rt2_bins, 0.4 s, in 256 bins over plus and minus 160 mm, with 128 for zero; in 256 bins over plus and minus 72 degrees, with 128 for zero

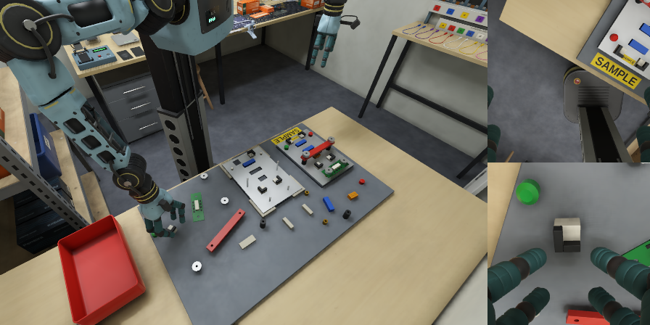R 214 -519 69, 27 -1 -96, 3 100 0, 33, tips 19 -25 131, 19 25 131, -19 24 131, -19 -24 131. L 436 182 316, 0 0 -100, 0 -100 0, 112, tips 19 66 131, 19 -66 131, -19 -66 131, -19 66 131. Base. Camera 550 -733 716, -29 60 -75, 91 42 -1

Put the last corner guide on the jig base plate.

0 129 128 108 127 128 129 200 128 131 129 128 124 128 128 124 128 128 131 128 128 128 128 128 128 128 0 128 128 128 128 128 128 128 128 128 128 128 128 128 128 128
